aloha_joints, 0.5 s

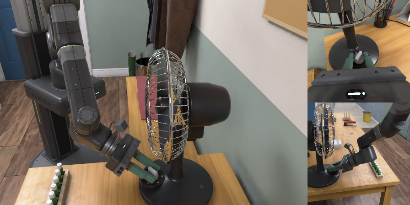R joints 30 61 67 86 43 63, 727 -217 50, 81 31 -49, 37 -93 1, 31. Torso joints 383. Camera 1060 -638 585, -53 68 -50, 79 62 0
[0.524, 1.064, 1.176, 1.499, 0.747, 1.105, 0.28, 0.383]

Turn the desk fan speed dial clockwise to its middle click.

[0.502, 1.036, 1.265, 1.693, 0.599, 1.022, 0.26, 0.382]
